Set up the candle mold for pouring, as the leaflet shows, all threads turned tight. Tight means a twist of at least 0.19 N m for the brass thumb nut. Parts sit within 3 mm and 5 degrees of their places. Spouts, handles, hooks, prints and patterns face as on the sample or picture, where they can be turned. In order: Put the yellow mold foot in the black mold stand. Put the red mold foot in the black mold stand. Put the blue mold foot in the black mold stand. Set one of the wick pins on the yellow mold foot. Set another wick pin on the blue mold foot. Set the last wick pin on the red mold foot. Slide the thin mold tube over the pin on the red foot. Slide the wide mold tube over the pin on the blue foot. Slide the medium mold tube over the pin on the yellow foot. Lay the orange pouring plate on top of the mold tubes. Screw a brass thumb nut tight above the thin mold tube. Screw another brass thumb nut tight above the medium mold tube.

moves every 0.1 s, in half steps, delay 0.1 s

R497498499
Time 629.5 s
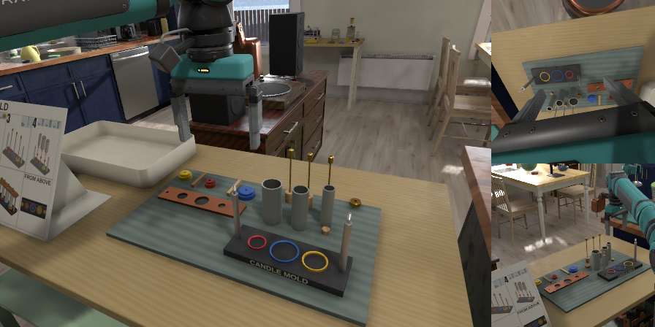C528 R486550361500600500406500535110

E501509
E504530
E507553
E509563
E507551
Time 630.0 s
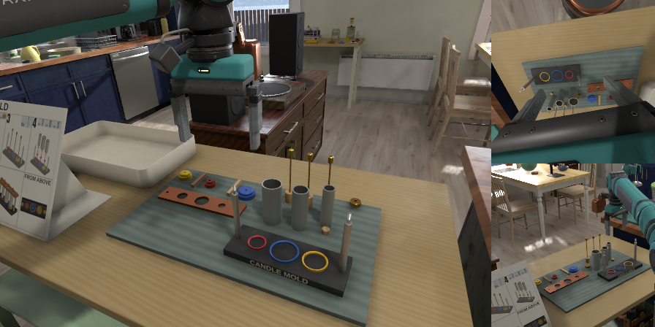C528 R486550361500600500406500535110

hold
hold
hold
hold
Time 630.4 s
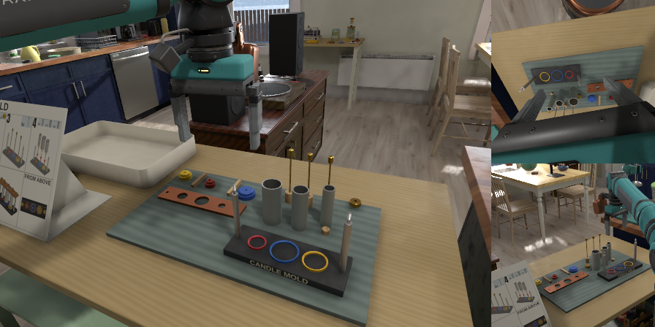C528 R486550361500600500406500535110

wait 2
R494490507
R489488517
R478494544
R467510572
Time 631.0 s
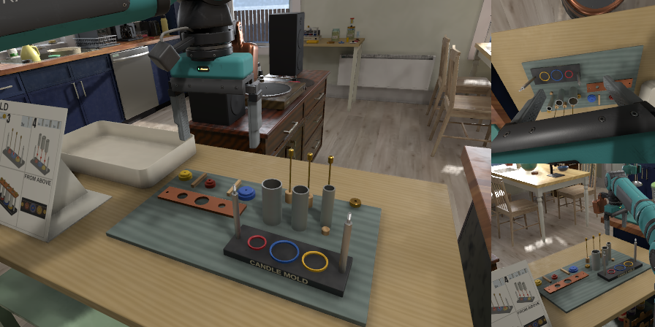C528 R485549362500600500406500535110

R456530598
R449544615
R444556624
R443564628502500499460
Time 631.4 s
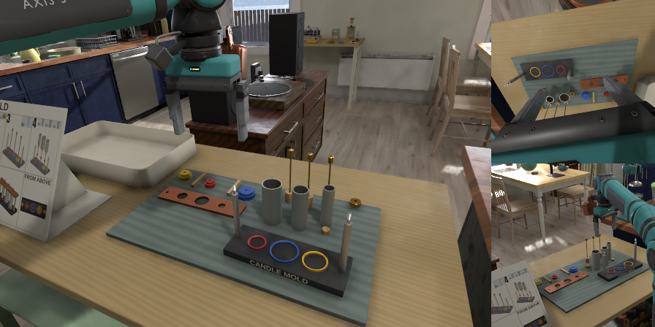C528 R480553375500600499406500535110

R443568628502500499460
R443568628502500499460
R445570627502500499469
R444572625
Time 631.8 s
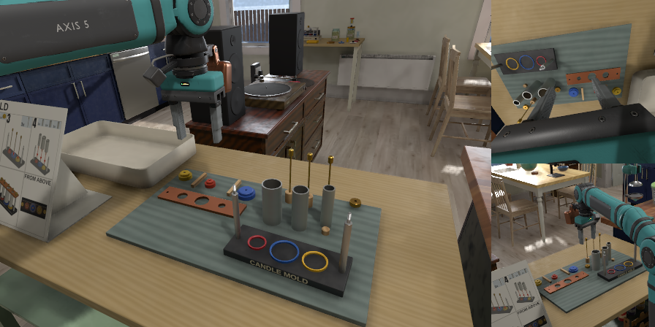C528 R472563395500600500406501535070

R444574625
R444574625
R446576625
R446576625
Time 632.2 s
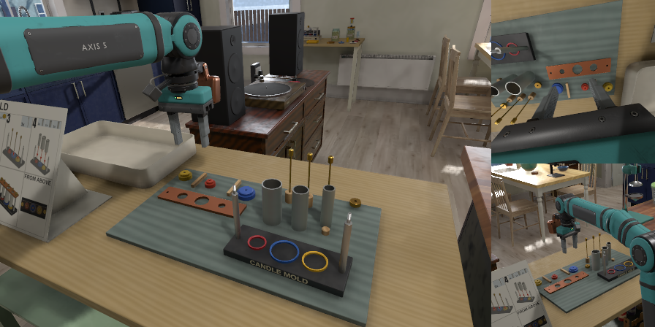C528 R463575415501600500406501535048

R446578623501500502500
R447578620
R450578617
R452574610
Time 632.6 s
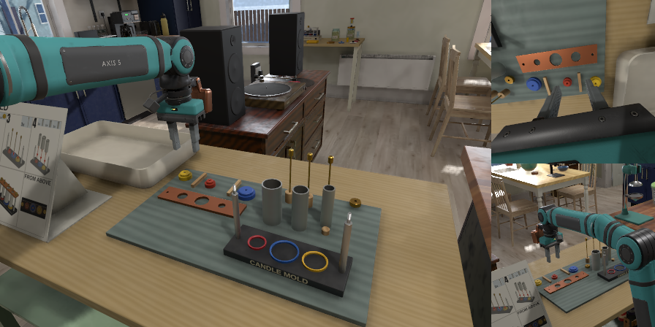C528 R455587434500600499406500535046

R459568595
R467560577
R477544551
R486532531
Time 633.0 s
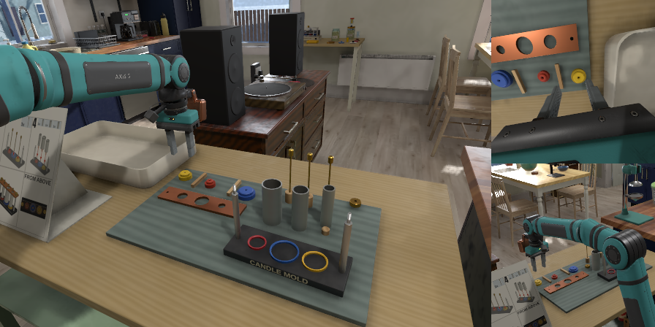C528 R449599450500600499406500535046

R490516514
R496508506
hold
hold
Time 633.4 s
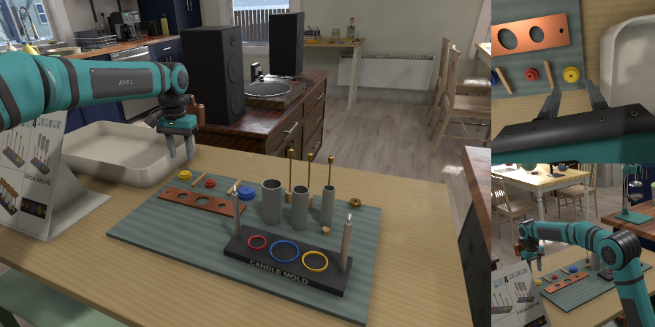C528 R447603455500600500406500535046

hold
R499498498
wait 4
R499496496
hold
hold
R500506496
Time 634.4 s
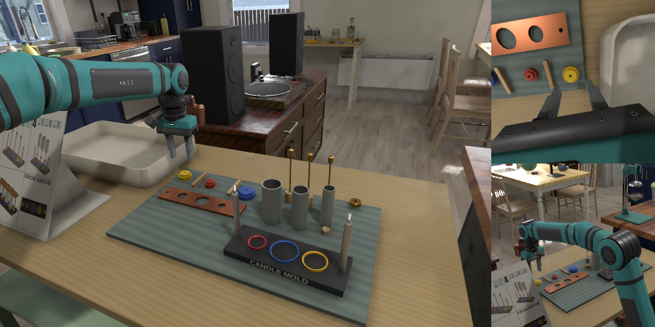C528 R447603455500600500406500535046

R500518494
R501532491
R501542491
R503548490
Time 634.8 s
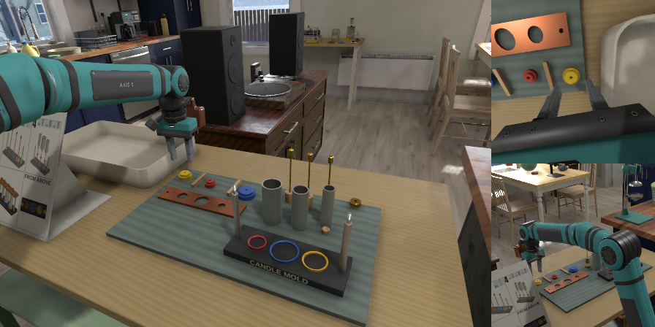C528 R447605454500600500406500535046

R501548491
R502542493
R500532496
hold
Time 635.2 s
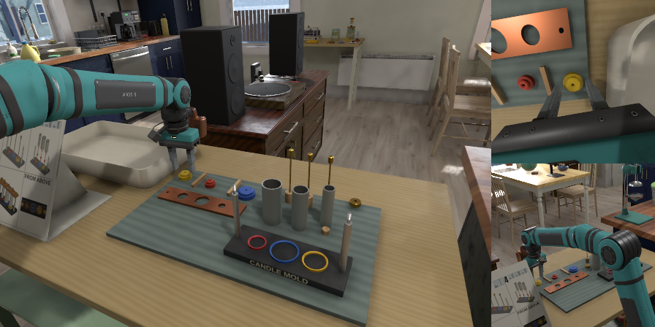C528 R447613453500600500406500535046

R499508498
hold
R497498499502500499473
hold
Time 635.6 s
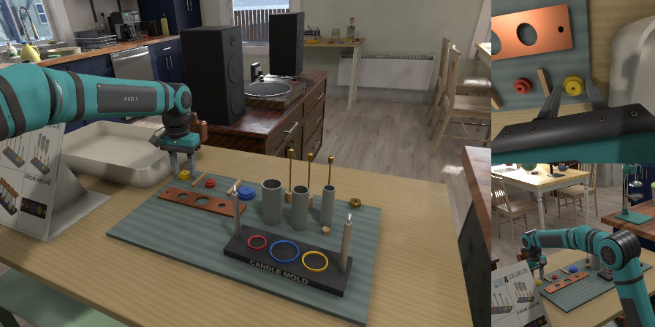C528 R447616453500600500406500535046

hold
R499498498
R499496498
R499486498
R501472497500496500500
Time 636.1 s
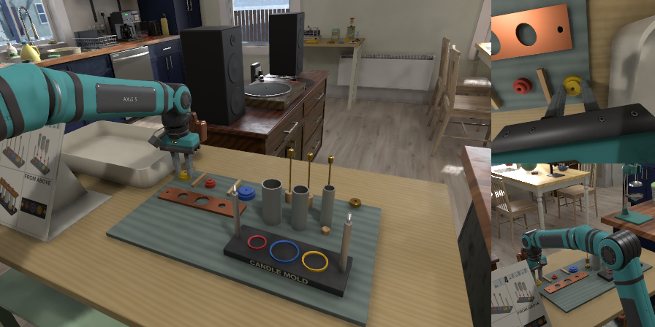C528 R447616453500600501406500535029

R505450492500490500500
R515428482500482500500
R530412460500474500500
R549406438500468500500
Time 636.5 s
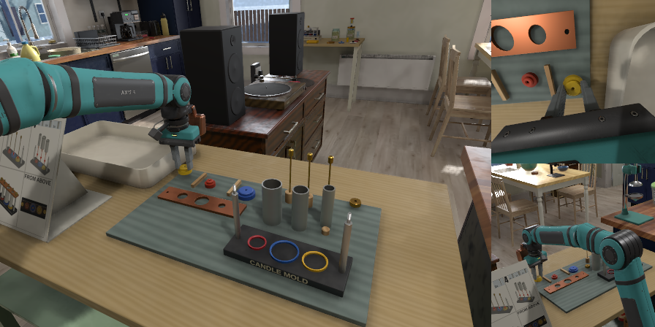C528 R448609452500600501405500530029

R567412416499462498500
R579424403500460498500
R586440394498460498500
R589450390498460500500
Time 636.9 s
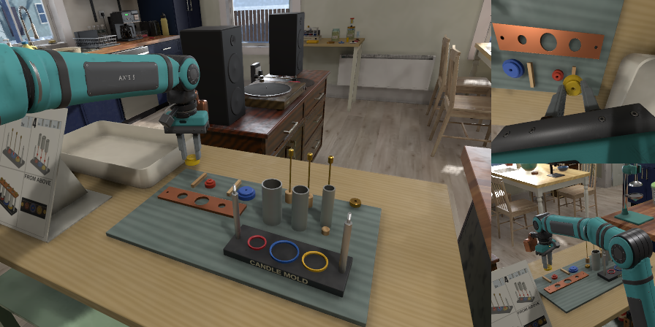C528 R459595439500600501401500510029

R592460387498460500500
R594466384500460500500
R594474383500460498500
R595476382500460498500
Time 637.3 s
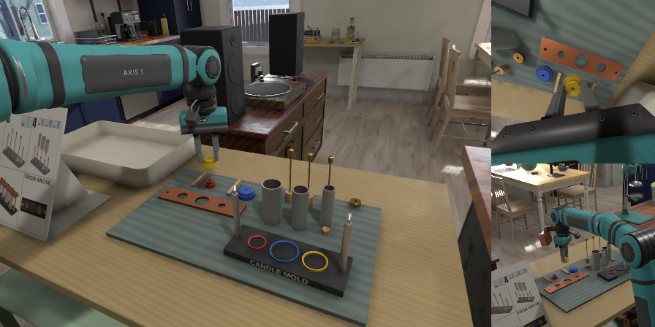C528 R473589422500600500401500488029

R594482384498460498500
R595484385498460500500
R594488384498460499500
R594492383498460499500
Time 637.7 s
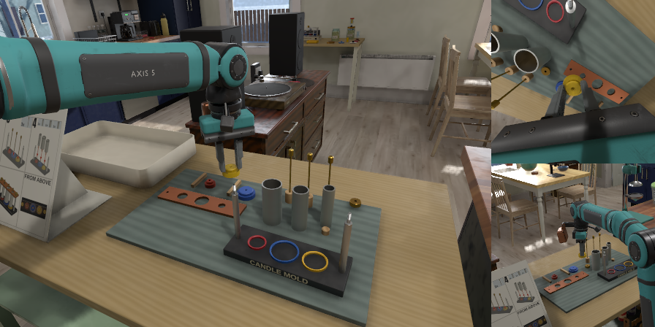C528 R488587404500600501406500467029

R594496382498464499500
R594500382498468499500
R593506384498476499500
R593514385499484497500
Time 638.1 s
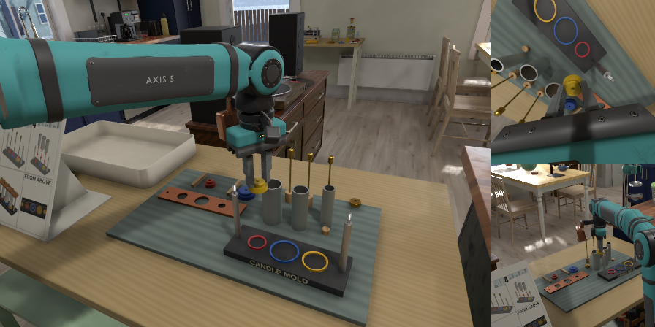C528 R503587386500600500414500449029

R591524387
R590536389
R581554400
R569570414500500500500
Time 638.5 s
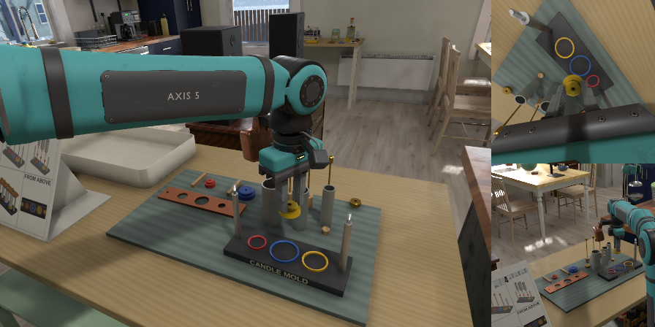C528 R518591368500600501417501445029

R551576438
R533574457
R516558477
R505540489
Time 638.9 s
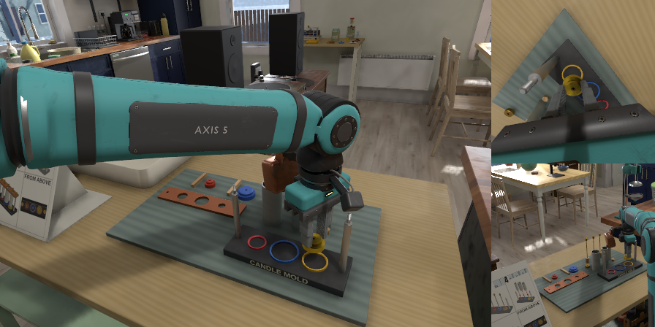C528 R526603358500600501417500445029

R501522496
R499510497
hold
R498500499
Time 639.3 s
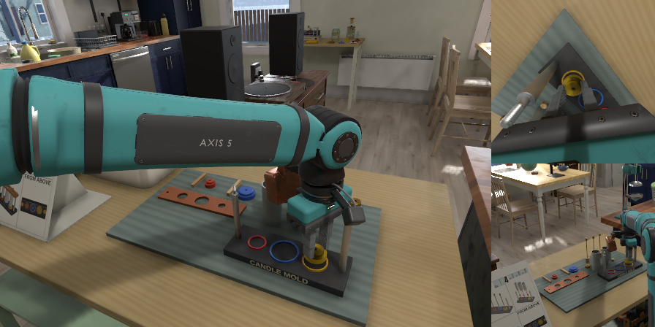C528 R527607358500600500417500445029

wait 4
R496496499
hold
hold
R497502501
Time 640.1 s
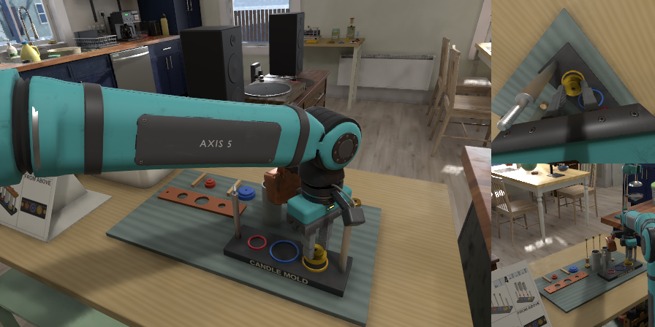C528 R527607358500600500417500445029

R497508501
R497514501
R497516501
R497516501
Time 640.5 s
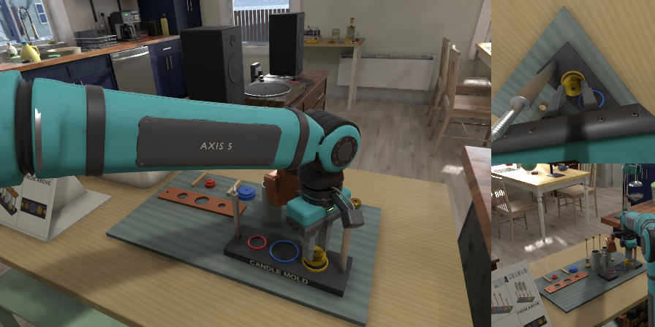C528 R527609358500600500417500445029

R497512501
R498508499
hold
R498500499500500500500
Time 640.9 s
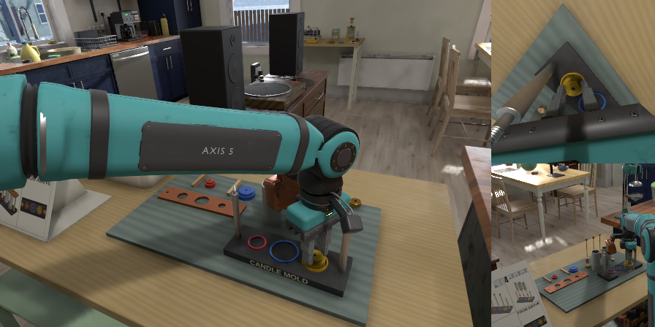C528 R527611358500600500417500445029

hold
hold
R497500501500500500511
hold
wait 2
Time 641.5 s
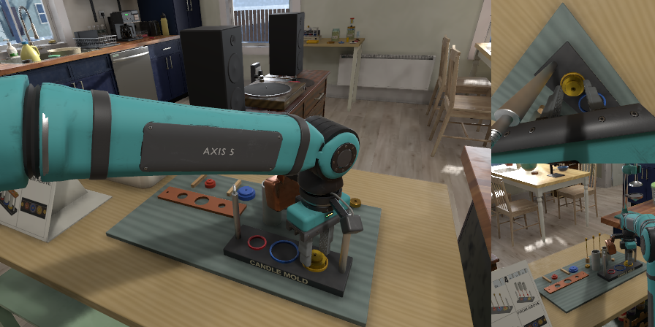C528 R527611358500600500417500445040

R497494498
R498486499
R498472499500502500500
R495448504500510500500
R487428513500520500500
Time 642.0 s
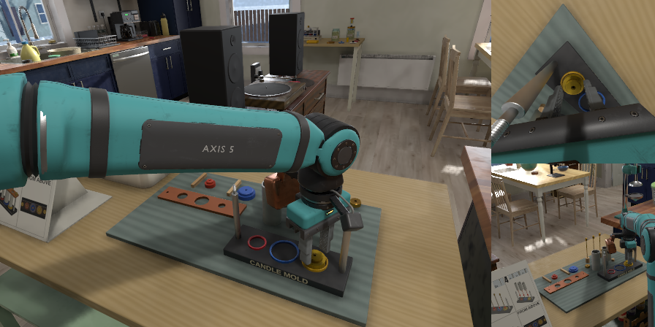C528 R527609358500600500416500445040

R470412535500532500500
R454406561500542500500
R435416585500548500500
R423432601500550500500
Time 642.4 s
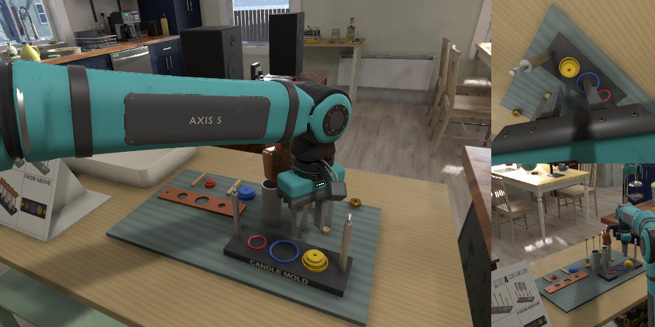C528 R522597364500600500408500460040

R414452612500550500500
R412466619500550500500
R408480622500552500500
R408488622502552500500
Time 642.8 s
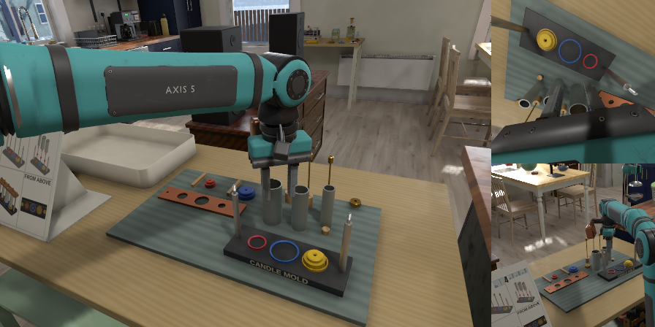C528 R510589381500600499401500486040

R407494621502552500500
R408500621502550500500
R409506622502550500500
R409512623500550500500
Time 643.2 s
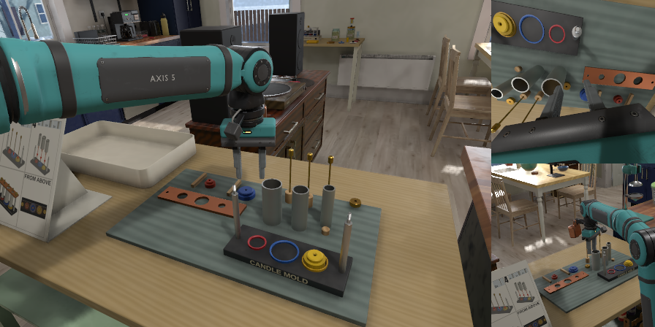C528 R496588401500600500401500514040

R408518622500552500500
R409524622500552500500
R410532618502552499500
R414542613502550499500
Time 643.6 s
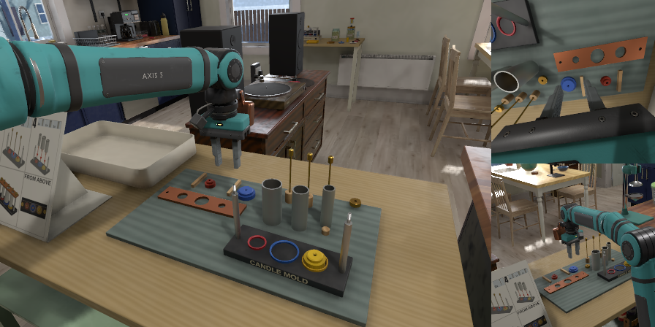C528 R482592420500600499409501541040

R422556601503548501500
R434566585503544501500
R450570562501536502500
R468566540500530500500
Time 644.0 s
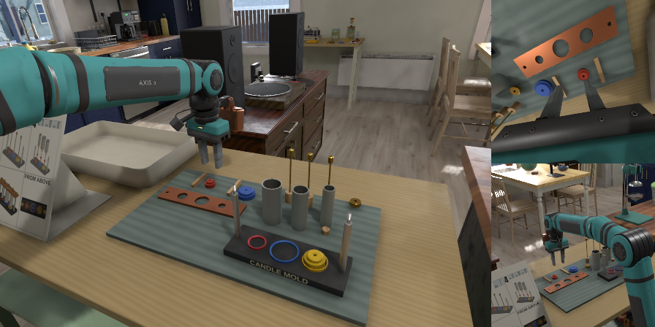C528 R471601436500600500422500563040

R481552521500522500500
R493536510
R496520504501508499500
R497510500
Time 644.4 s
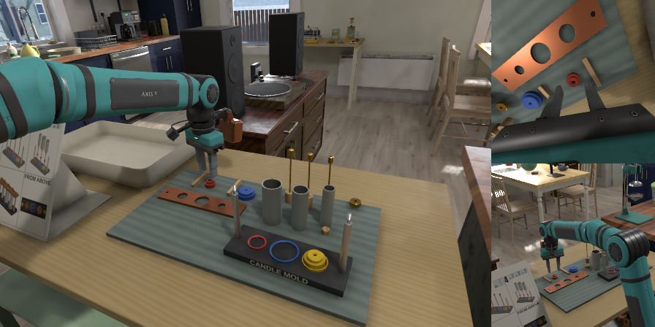C528 R468609440500600499430501572040

hold
hold
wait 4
R501498499
hold
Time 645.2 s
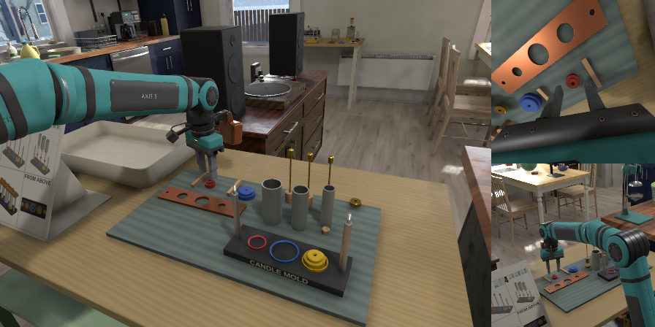C528 R467610440501600500431501572040

hold
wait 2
R499502499501500501500
R499510499
R500520497
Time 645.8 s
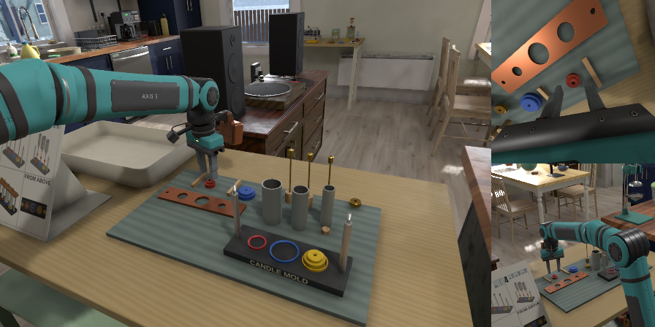C528 R468610440500600500431500572040

R500526497
R497526497
R497520497
hold
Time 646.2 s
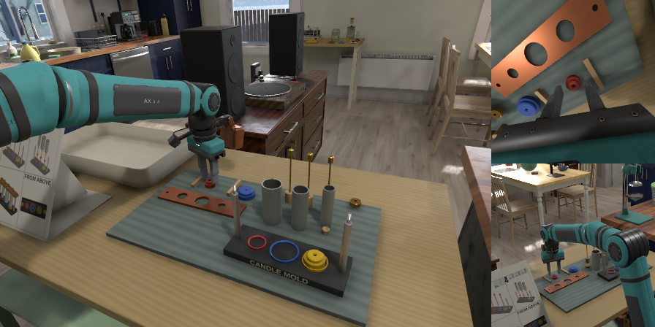C528 R468614439500600500431500573040

R499504499
hold
R499498499500500500470
hold
